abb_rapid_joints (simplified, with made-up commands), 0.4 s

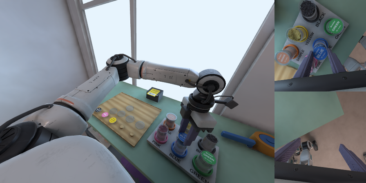R joints 151 78 -119 111 -67 114 -120, 330 -400 273, 0 0 -100, -42 -91 0, 128. L joints 103 30 -96 100 -79 89 25, 443 102 133, 0 0 -100, -70 -71 0, 46. Torso joints 310. Base. Camera 131 66 502, 58 63 -52, 73 -68 0
T_ROB_R: MoveAbsJ [150.7,77.8,-118.7,111.4,-67.0,114.4,-119.8], v10, fine, tool0;
T_ROB_R: g_MoveTo 128.0;
T_ROB_L: MoveAbsJ [102.8,29.6,-95.7,100.3,-78.8,88.8,25.3], v10, fine, tool0;
T_ROB_L: g_MoveTo 45.9;
Set_torso [309.6];
Set_base [0.0,0.0,0.0];

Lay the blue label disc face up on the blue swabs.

T_ROB_L: MoveAbsJ [102.0,29.7,-96.2,100.6,-79.6,88.0,25.5], v20, fine, tool0;
T_ROB_L: g_MoveTo 42.8;
